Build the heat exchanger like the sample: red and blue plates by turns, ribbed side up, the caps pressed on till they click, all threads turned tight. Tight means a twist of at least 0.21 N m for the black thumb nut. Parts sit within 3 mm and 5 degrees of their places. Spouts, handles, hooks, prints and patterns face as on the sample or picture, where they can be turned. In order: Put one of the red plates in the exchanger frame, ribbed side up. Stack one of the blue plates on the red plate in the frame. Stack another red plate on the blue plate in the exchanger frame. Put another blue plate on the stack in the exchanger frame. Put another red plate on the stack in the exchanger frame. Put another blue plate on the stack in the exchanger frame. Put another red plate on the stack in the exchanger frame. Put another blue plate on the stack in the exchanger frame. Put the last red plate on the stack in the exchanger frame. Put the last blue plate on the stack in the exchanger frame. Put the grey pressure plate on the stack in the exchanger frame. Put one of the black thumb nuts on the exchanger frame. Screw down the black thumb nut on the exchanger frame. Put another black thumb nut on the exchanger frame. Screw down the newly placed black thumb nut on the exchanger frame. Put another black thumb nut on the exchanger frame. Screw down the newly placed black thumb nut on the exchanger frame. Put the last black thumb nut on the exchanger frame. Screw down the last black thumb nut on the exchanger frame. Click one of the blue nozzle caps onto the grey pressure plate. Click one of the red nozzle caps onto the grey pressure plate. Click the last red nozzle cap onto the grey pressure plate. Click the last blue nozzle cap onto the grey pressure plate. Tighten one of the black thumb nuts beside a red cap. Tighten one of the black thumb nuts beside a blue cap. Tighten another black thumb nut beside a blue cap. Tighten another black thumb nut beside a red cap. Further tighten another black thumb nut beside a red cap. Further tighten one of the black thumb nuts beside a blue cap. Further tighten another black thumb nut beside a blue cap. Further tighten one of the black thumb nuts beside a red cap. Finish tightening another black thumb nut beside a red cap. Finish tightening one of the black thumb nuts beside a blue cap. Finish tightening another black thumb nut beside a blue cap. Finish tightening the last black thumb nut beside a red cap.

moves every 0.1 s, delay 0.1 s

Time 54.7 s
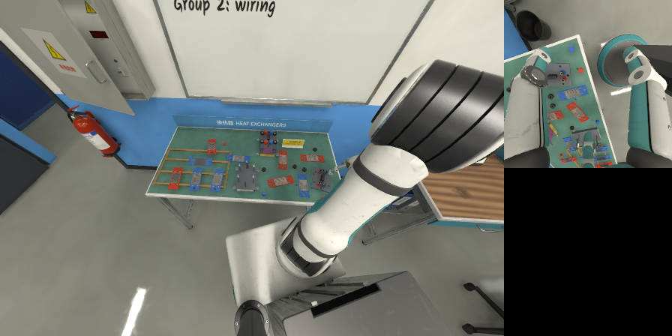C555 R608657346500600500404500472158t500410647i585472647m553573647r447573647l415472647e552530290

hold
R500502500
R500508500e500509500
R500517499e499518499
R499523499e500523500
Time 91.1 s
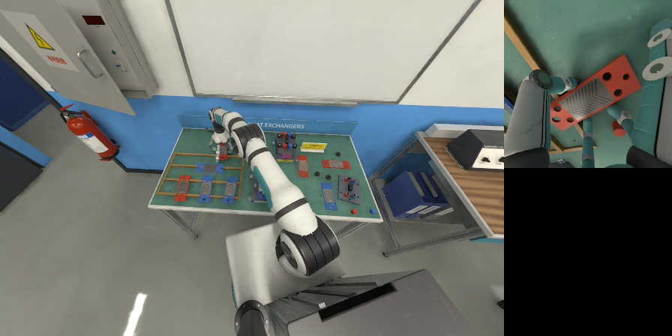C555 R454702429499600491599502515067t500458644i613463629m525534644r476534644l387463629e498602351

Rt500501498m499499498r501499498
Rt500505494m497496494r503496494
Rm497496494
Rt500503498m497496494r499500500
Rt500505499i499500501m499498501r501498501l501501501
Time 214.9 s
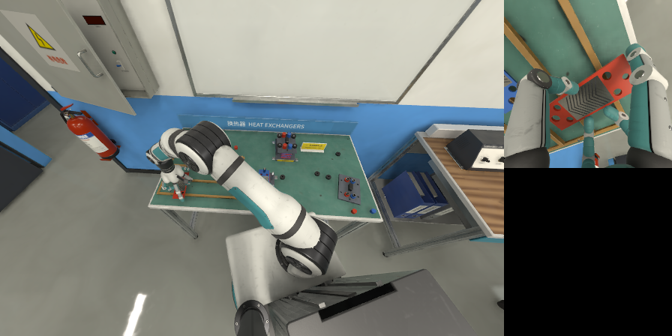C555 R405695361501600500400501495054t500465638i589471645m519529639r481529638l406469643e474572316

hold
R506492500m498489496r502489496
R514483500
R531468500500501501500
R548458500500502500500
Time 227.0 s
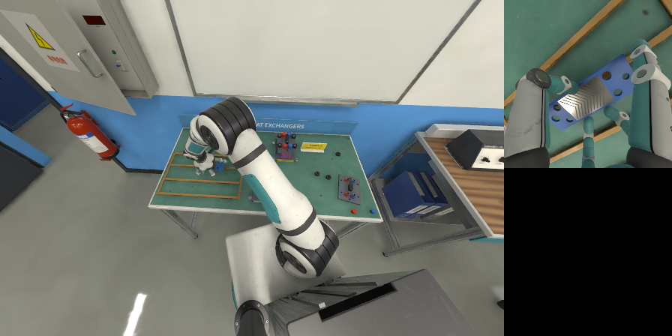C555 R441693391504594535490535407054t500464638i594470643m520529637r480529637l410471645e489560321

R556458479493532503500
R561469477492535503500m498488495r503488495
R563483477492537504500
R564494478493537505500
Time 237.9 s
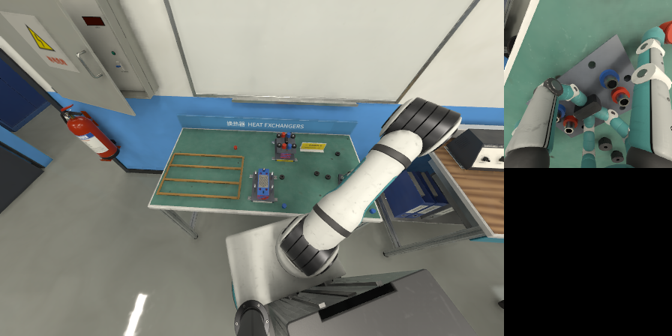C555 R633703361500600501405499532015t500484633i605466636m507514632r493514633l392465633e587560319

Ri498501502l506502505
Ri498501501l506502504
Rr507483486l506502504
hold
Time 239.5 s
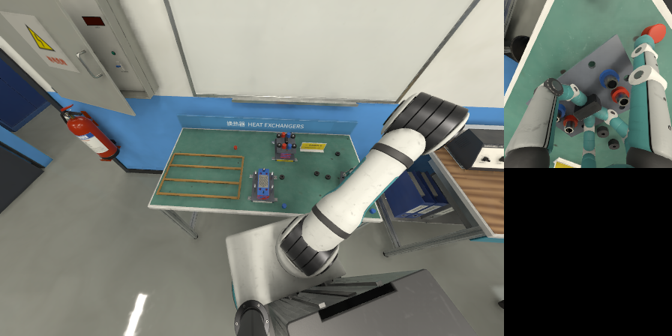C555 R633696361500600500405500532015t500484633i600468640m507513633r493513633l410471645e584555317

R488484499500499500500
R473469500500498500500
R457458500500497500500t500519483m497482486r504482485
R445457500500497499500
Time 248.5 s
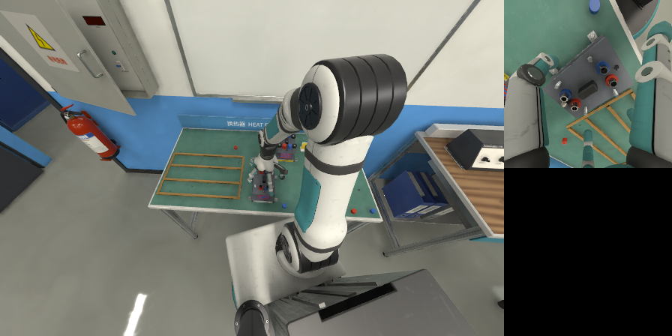C555 R516673364499600500401499510141t500422647i611464631m547564647r454564647l389464631e531532300

R510500504499519499500t500504500m494492500r507491500
R510500504499521499500t500505500m494492500r507491500
R510499505499522499500t500506500m494492500r507491500
R511499505499522499500t500507500m494492500r507491500
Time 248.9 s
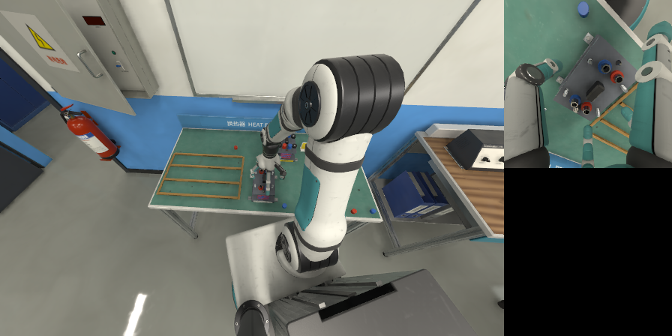C555 R519673365500600499407501537120t500429647i611464631m540555647r461553647l390464631e532532302

R511499505499522499500t500508500m494491500r507491500
R510499504499521500500t500508500m494491500r507490500
R510499505499521500500t500508500m493491500r507490500
R511499505499521500500t500508500m493491500r507490500
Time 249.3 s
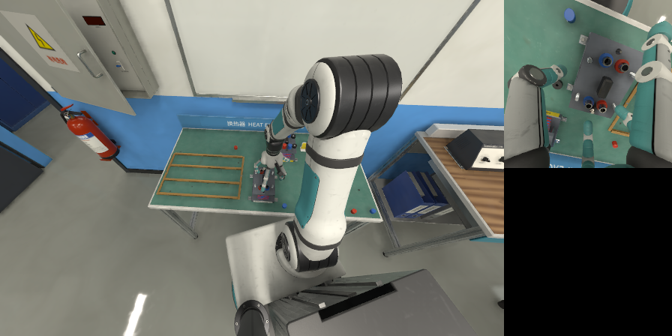C555 R524673368501600497424502565097t500438647i611464631m533545647r469543647l390464631e533533304

R511500504498522500500t500508500m493490500r507490500
R510500504498522500500t500509499m493490499r507490499
R510499505499521499500t500510499m493490499r507490499
R511499505499521500500t500511500m493490500r507490500
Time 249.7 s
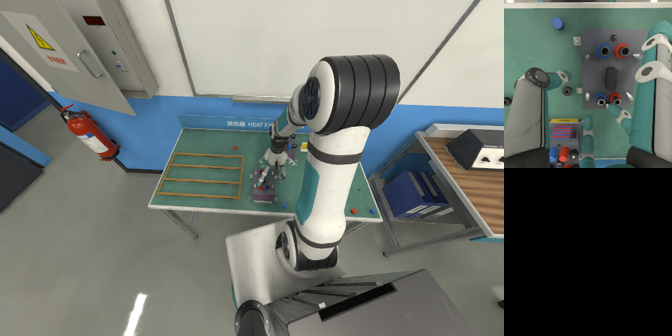C555 R528673370499600495450504587072t500448647i611464631m525534647r477531647l390464631e534534306

R511499504499521500500t500511500m493490500r503496500
R511499504499521500500t500511500m497496500r503497500
R510499505499522501500t500511500m497496500r502498500
R510500505498522501500t500512500
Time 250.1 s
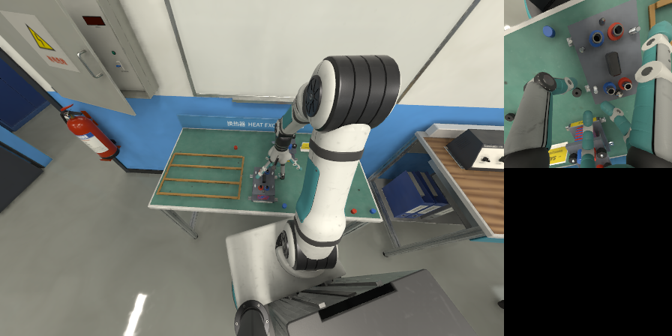C555 R532673372498600493480506598048t500462647i611464631m517524647r483523647l390464631e536535308

R511500504498521501500t500506498i500500499m495493498r504494498l499499498
R511499504499521501500t500501500i501500499m499499500r500499500l498499498
R511499504499521501500t500501500
R510499504499522501500t500507498i502499498m497496498r503496498l498499498
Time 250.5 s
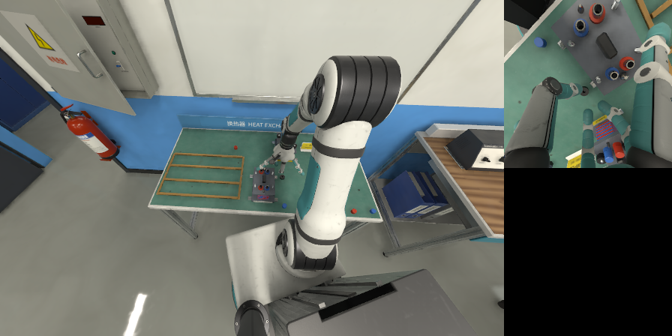C555 R536673375494599492513509599035t500471646i610464632m514520646r486519646l391464632e538536310

R510499504499522501500t500516493i499500500m492489494r508490494l501500501
R511500504500521501500t500500501i503499497m501501500r499502501l498499498
R510500504500521501500t500495503l497499497
R510502504499521501500i507498494
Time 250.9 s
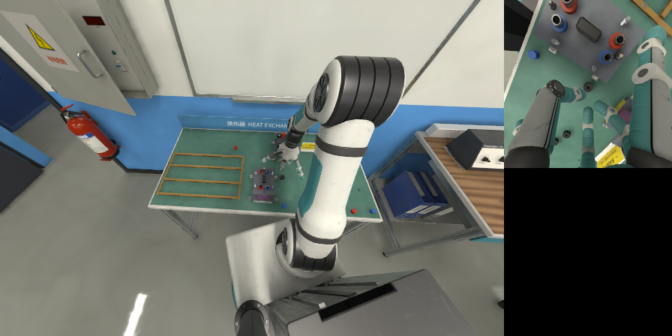C555 R540673377490599493544510589020t500481642i607465634m510514643r490515643l390464632e541536312

R509511504499518501500i504499496
R507522503500514501500i503499497r499501500
R504533501500508500500
R502537500500504500500
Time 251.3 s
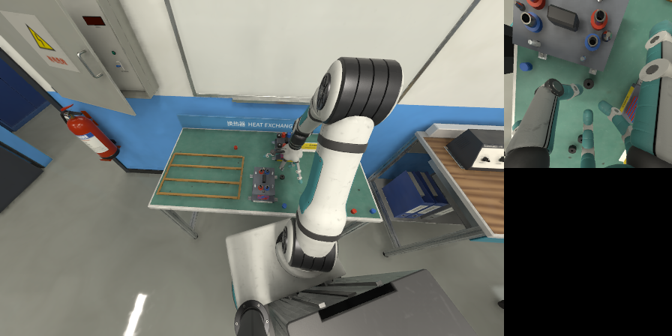C555 R544678379486599496566512574037t500473647i612464630m515521646r485522647l389464631e543539316

R501528499
R501516499
R501510499
R500508499
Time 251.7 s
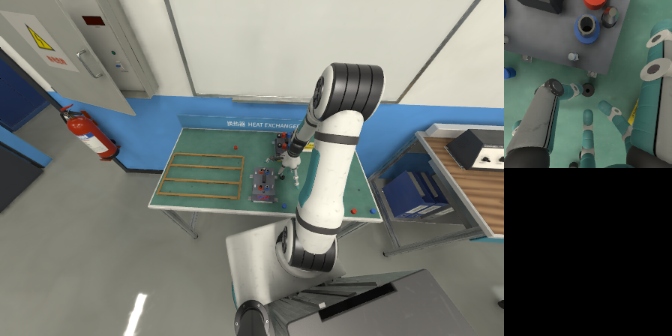C555 R544690379486599496569513572037t500473647i613463629m515521646r485522647l389464631e545544324

R500507499
R500506499
hold
R500501499
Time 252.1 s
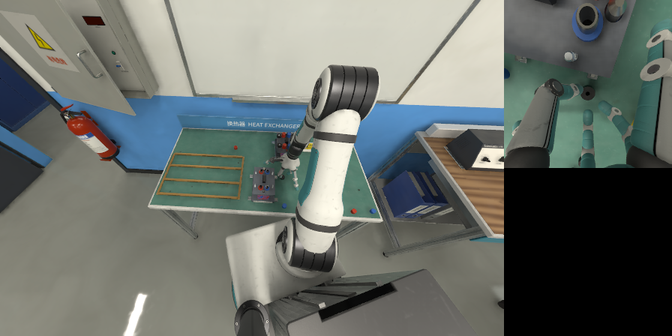C555 R544694379486599496569512572037t500473647i613463629m515521646r485522647l389464631e545546327

hold
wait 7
R501503499
R500508499
R500512499
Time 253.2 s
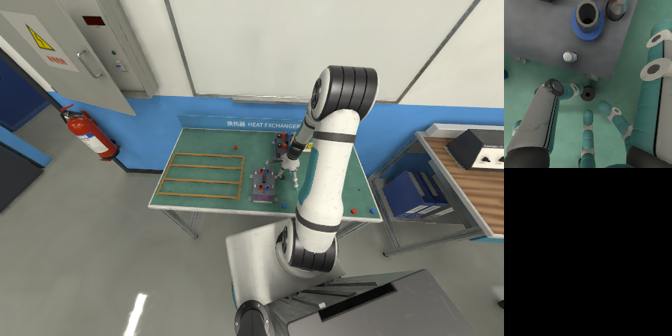C555 R544695379486599496569512572037t500473647i613463629m515521646r485522647l389464631e545547328

R500512499
R501510499
R501507499t500502500m499499500r501499500
R500505499t500505500m497497500r503496500
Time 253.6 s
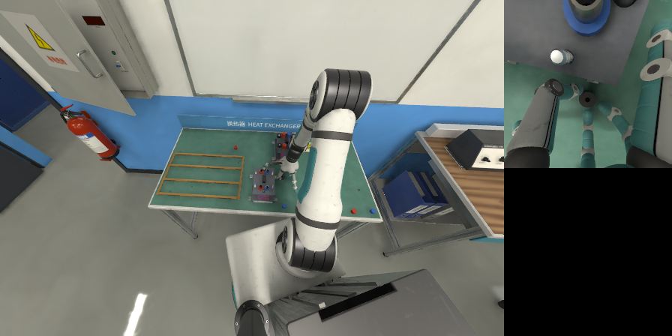C555 R544700379486599496569512572037t500473647i613463629m515521646r485522647l389464631e546550331

Rt500505500
R500500499t500505500m497496500r503496500
Rt500505500m498496500r503496500
Rt500503500m498496500r503496500
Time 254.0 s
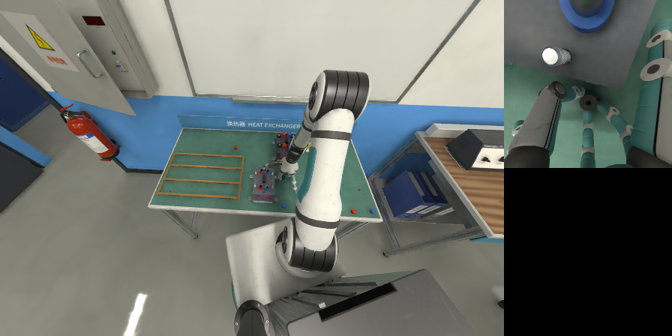C555 R544702379486599496569512572028t500478647i613463629m513518646r487518646l389464631e546550332

Rt500504498i499500501m499498499r501498499l499500499
Rt500508495i495502504m496495496r503495496l501501501
Rt500513492i494502505m493491494r506491494l504502504
R500498500i494502505m493491494l506502505
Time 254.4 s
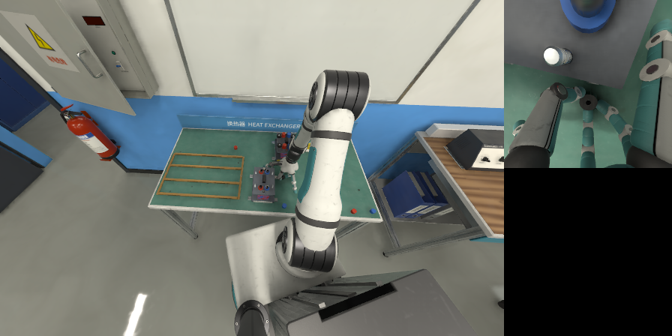C555 R544702379486599496569512572025t500480647i612464630m513517647r488517647l390464632e546550332

R500495500t500512494i494502505l506502505
R501491499i494502505r507490494l506502504
R501487499i494502504l505501503
R500484499i494502504l504501503
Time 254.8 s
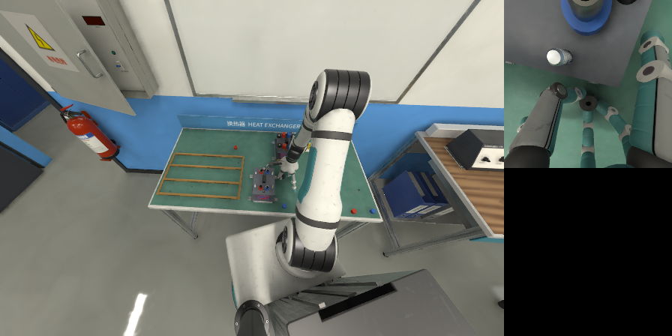C555 R544700379486599496569512572024t500481646i604466636m512517646r488517646l397467638e546549331

R500484499i494502504l506502504
R500490499i493502504
Ri493502504l502501501
Ri494502503l501500500
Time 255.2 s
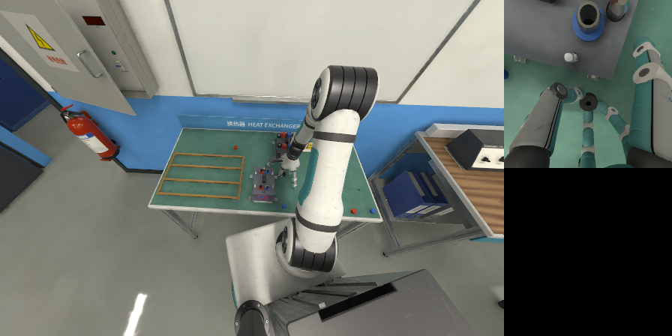C555 R544694379486599496569512572024t500481646i597468641m512517646r488517646l403469642e545546327

Ri495502503l501500501
R501498499i496501502l503501502
R501492499
R500484499l498500499
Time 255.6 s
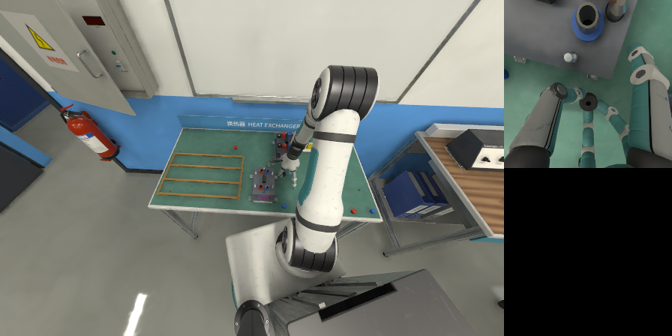C555 R544694379486599496569512572024t500481646i590471645m512517646r488517646l404469643e545546327

R499469498l498500499
R496457497501498499500
R486459490501493498500l498499498
R472470481500487498500
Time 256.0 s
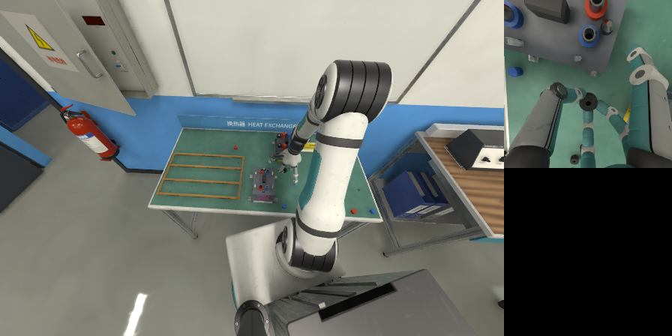C555 R543682378487599497568511573024t500481646i589471645m512517646r488517646l404469643e543540318

R458484474501480496500l500499499
R449494468502475495500m493491494l503501502
R445498464503473496500l505502503
R447499465503473497500
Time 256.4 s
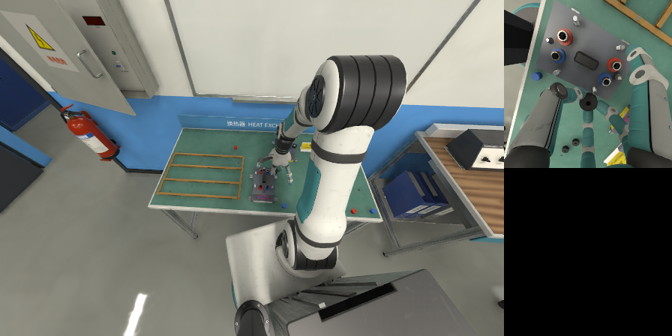C555 R527674368494600496546506589024t500481646i589471645m512517646r488517646l404469642e535533305

R455500470503477497500
R465501477502483498500
R480504486501490500500
R492507493500495501500
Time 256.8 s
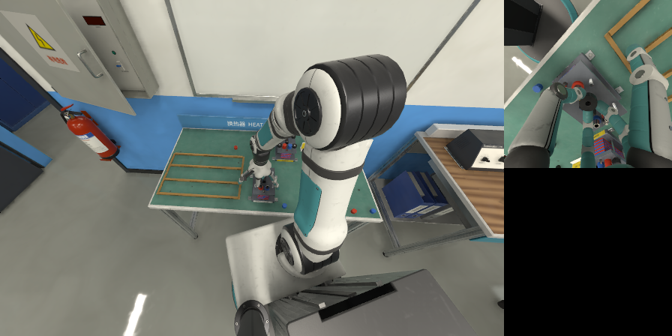C555 R507674356501600500514500599024t500481646i589471645m511517646r488517646l407470644e529531297

R498506498t500509495m495493496r507492495l501500500
Rt500507496m496494497r506493496
Rl502500500
Rl503501501
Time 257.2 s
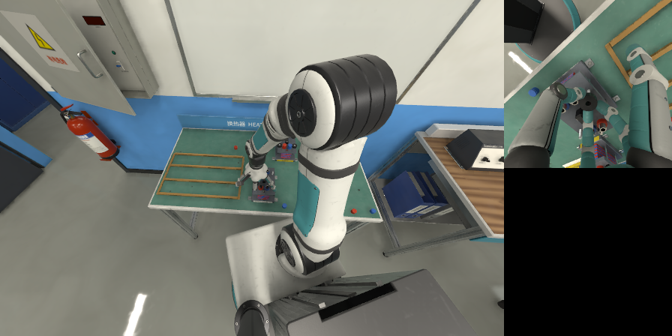C555 R505676354500600500509500600024t500480646i589471645m512517646r488517646l408470644e527531298

Rm495495497
hold
hold
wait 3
R501500499499500501500
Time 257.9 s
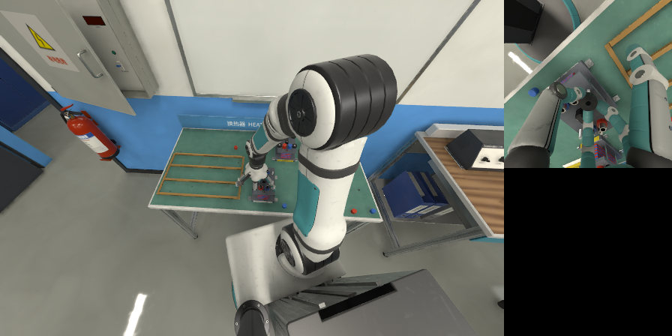C555 R505676354500600500509500600024t500480646i589471645m512517646r488517646l411471645e527531298

R501501499497500502500
R501502500
R502502500
R502502499
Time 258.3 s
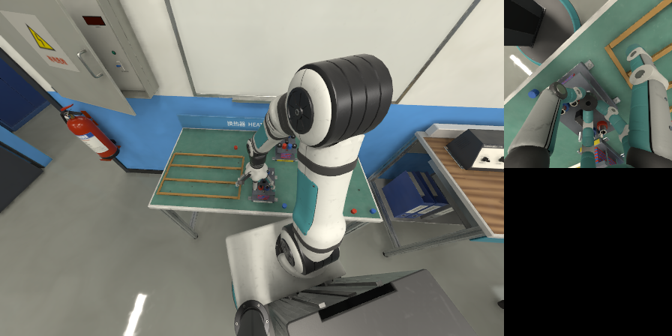C555 R505677354498600497509503600024t500480646i589471645m512517646r488517646l411471645e527532300

R501502499
R501504499
R501505499
R501505499
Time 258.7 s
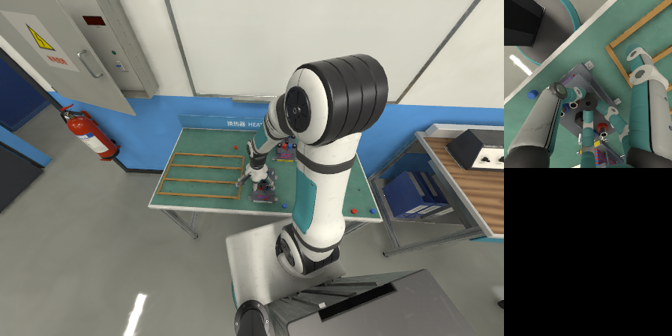C555 R505679354498600497509503600024t500480646i589471645m512517646r489517646l411471645e527532301

R502505499
R502504499
R501503499
Rt500508496m493492495r505491495
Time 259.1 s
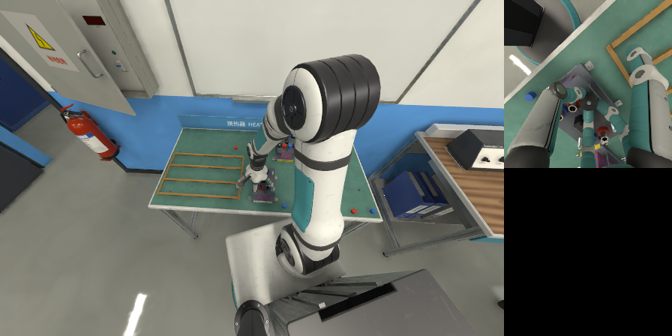C555 R505681354498600497509503600025t500481645i589471645m512518646r489517646l411471645e526533303

Rt500509496r506490494
Rt500510496m492490494r507489494
hold
Rt500508496m494492495r505491495
Rt500503498m498497498r502497498
Rt500499500m500501500r500501500
Rm500501500
Rt500499500m500501500r499500500
Rt500499500m500501500r499500500
Rt500497500m501502500r498502500
Rm502502500
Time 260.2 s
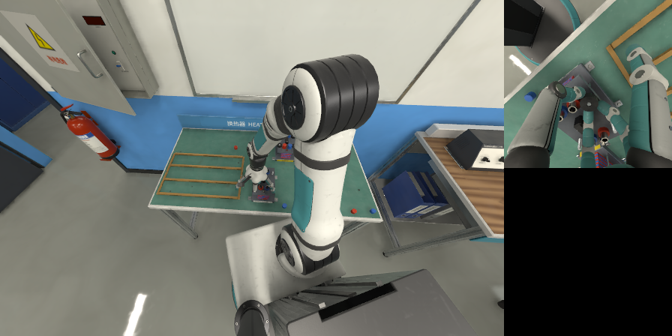C555 R505681354498600497509503600029t500479646i589471645m513519647r487518647l411471645e526533303

hold
Rt500498500i508498496r499501500l492497496
Ri513496492r499501500l487496492
R501498500t500498500i513496492r499501500l487496492
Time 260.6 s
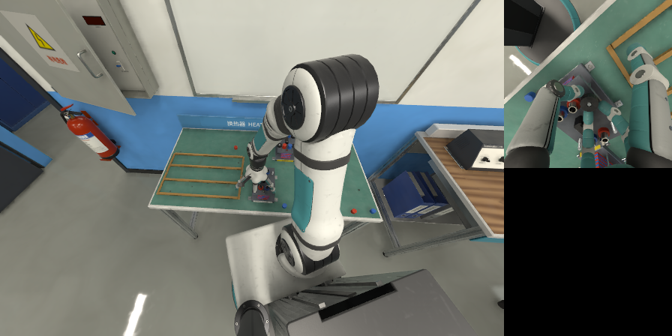C555 R505681354498600497509503600034t500476646i593470644m515521647r486520647l408470643e526533303

R501496500i513496491l488496492
R501491500502500499500i509497493l492497494
R501485500503500498500i508497494r499500500l493498495
R501486499i506498495l494498495
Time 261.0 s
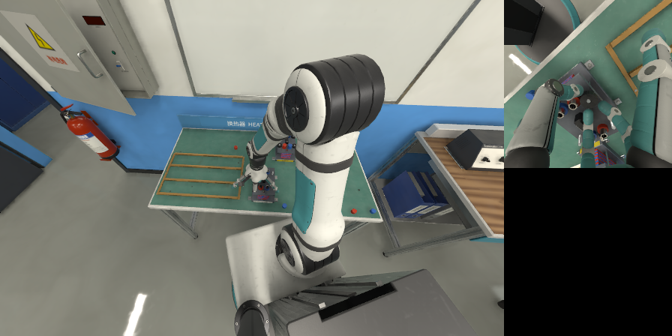C555 R505679354499600499509501600035t500474646i607465634m515521647r485521647l394466635e526533301

R501492500501498500500
R501497500501480500500l496499497
R501499500500460500500t500500501i502499498m500499500r501499500l497499498
R500500500500449500500t500503501i503499497m498496500r503496500
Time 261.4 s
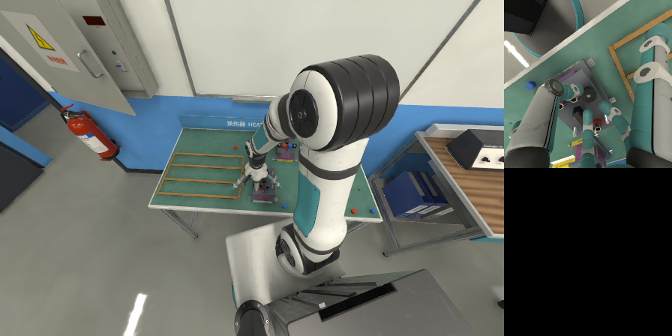C555 R505676354500600500489500599036t500474646i610464632m515521647r485521647l388464630e528531297

R501500500500447500500t500507500m496494500r505494500
R501499499500447500500t500510500m494492500r506492500
R501499499500448500500t500511500m493491500r506491500
R501499500500448500500t500505500m497496500r503495500
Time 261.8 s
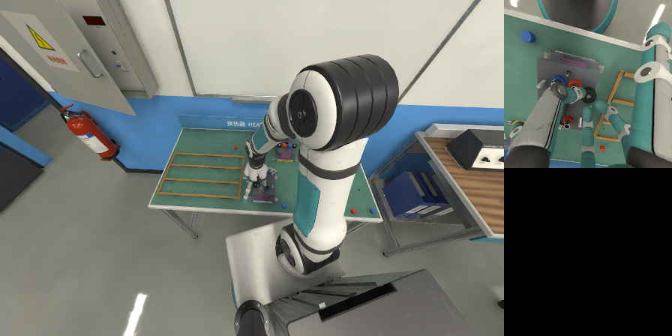C555 R505676354500600500422500562020t500482647i610464631m511515647r489515647l387463629e528531298

R501499500500447500500t500505500m497496500r503496500
R501499500500447500500t500505498i502500498m497496498r503496498l501500501
R501500499500447500500t500501499m499499499r501498499l501500500
R501500499500447500500t500501500i504499497m499499500l500500499
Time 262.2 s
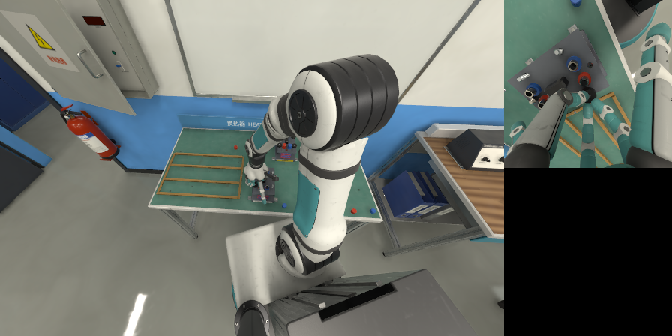C555 R505676354500600500401500488007t500489646i610464632m507510647r493509647l387463629e528531298

R501499499500447500500t500499501i503499498
R501499500500447500500i503499497l496499496
R501499500500447501500l496499496
R501500499500447501500
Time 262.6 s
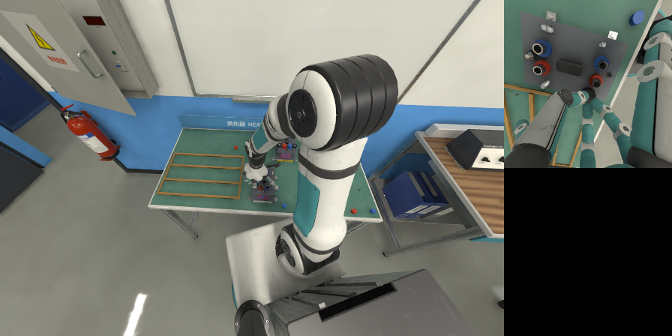C555 R505676354500600500439500420007t500489647i612464630m507510647r493509646l390464632e527531298

R502499499500448500500
R501501499501453500500i502499498
R501506500501471500500
R501511500500495500500
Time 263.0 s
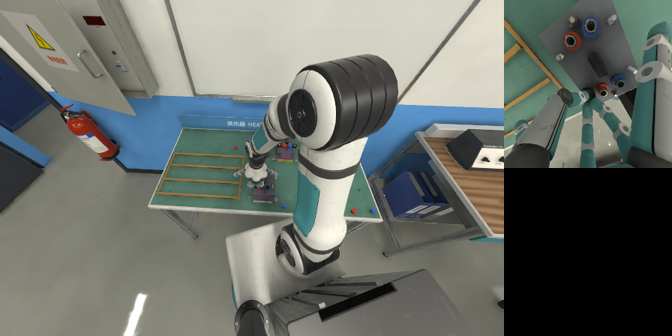C555 R505676354500600500506500400007t500489647i612464630m507510647r493509646l390464632e527531298

R501508500500522500500i501500499
R501507499500543500500
R501507500500552501500
R501507500500553501500
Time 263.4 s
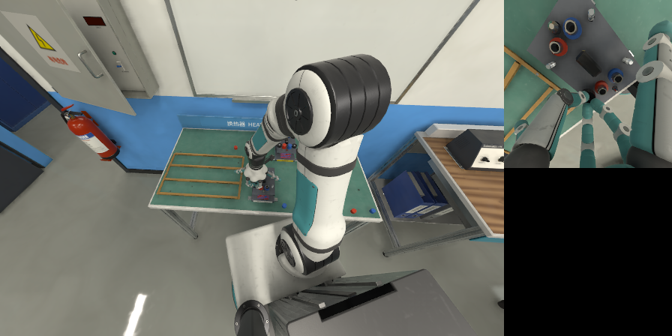C555 R505677354500600500469500405007t500489646i612464630m507509646r493509646l390464632e527532300

R501507500500553500500t500499501i502499498r501501501
R501507500499553500500
R501507500499553500500t500498501
R501507499500553500500i500500499
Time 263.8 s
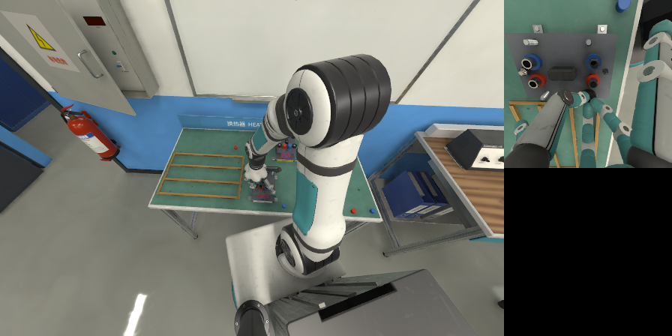C555 R505677355500600500411500454005t500490646i613463629m507508646r494509646l390464632e527532300

R501507499500553500500t500497501m499502501
R502507500500553500500
R502507500499553500500t500497502i504499497m498503502r499503502
R502507500499553500500i504499496
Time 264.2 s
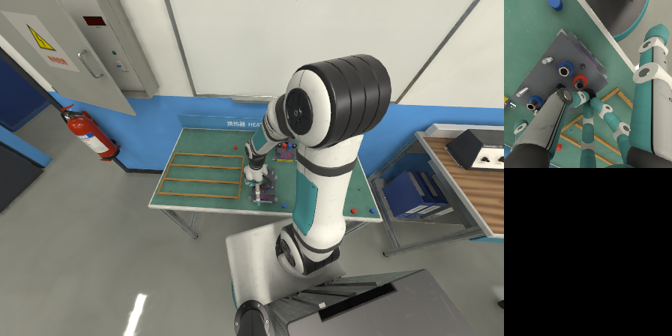C555 R505677355500600500404500530005t500489646i609465633m508508646r494508646l390464632e527532300

R502507500500554500500t500497502m498504502
R502507499500553500500i501499499r499502501
R502507500500553500500m498505502
R502507500500553500500t500496502
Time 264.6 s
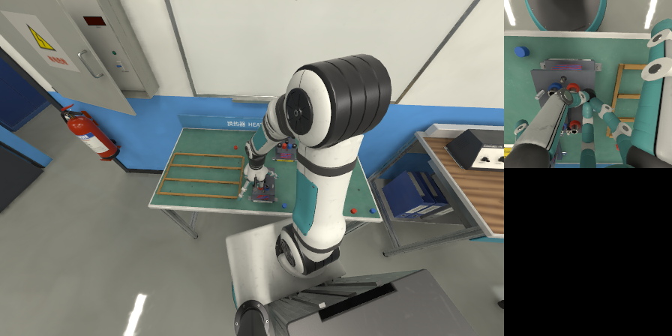C555 R504677355500600500453500588005t500489646i613463628m508507646r494508646l390464632e527532300

R502507500500553500500m497506502
R502507500499553500500
R502507500499553500500m497507502r500501501
R502507499500553500500
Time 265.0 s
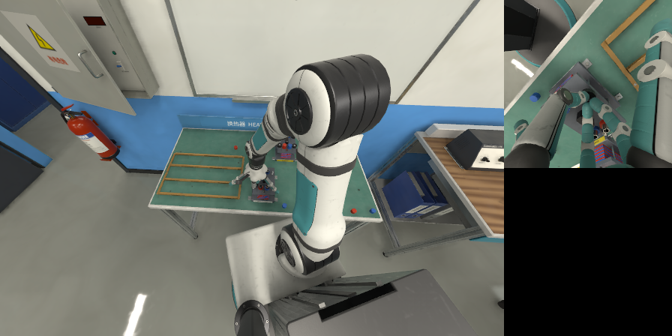C555 R504677355500600500528500596005t500489646i613463629m507507646r493508646l390464632e527532300

R502507499500553500500m497508502r500502501
R502507499500553500500
R502507499500554500500m498508502r500503501
R502507499500553500500t500496503m498508502
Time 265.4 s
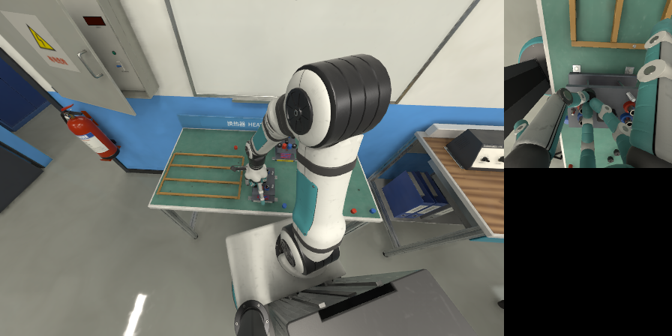C555 R504678355500600500587500549005t500489646i613463629m506508646r493508646l390464632e527532300

R502507499499552500500
R502507499499536500500t500495503
Rr500502501
R503507499500504499500m500502501
